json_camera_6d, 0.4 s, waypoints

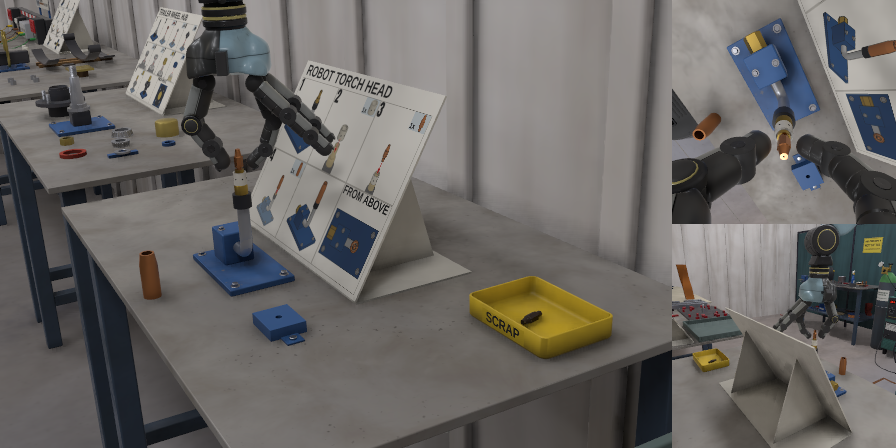R -138 -99 1179, 5 94 33, 100 -4 -4, 22, tips 0 -23 176, 30 125 157, 0 21 178, -30 125 157. Camera 486, -5 -94 -34
{"arm": {"position": [-0.138, -0.099, 1.179], "rotation": [0.024, -0.332, 0.943, 0.998, -0.043, -0.041], "gripper": 0.022, "thumb": [0.000, -0.023, 0.176], "index": [0.030, 0.125, 0.157], "middle": [0.000, 0.021, 0.178], "ring": [-0.030, 0.125, 0.157]}}

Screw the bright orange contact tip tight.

{"arm": {"position": [-0.139, -0.098, 1.180], "rotation": [-0.680, -0.211, 0.702, 0.732, -0.258, 0.631], "gripper": 0.022, "thumb": [0.000, -0.023, 0.176], "index": [0.030, 0.125, 0.157], "middle": [0.000, 0.022, 0.178], "ring": [-0.030, 0.124, 0.157]}}
